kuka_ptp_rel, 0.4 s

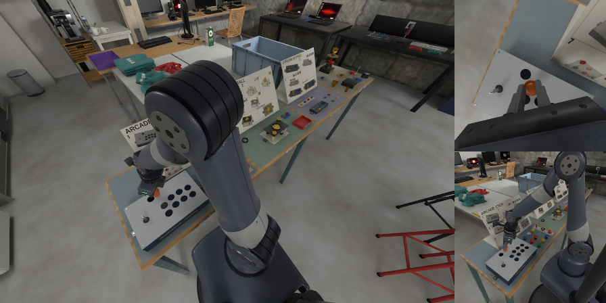R joints -28 25 108 14 31 144, 413 217 121, 19 24 -95, 80 -60 0, 23. Torso joints 510. Camera 7 115 711, 55 -33 -77, -51 -86 0

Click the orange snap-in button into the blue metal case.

PTP_REL {A1 -0.41, A2 1.85, A3 0.11, A4 1.40, A5 -1.65, A6 -1.67}
GRIP(15.8)
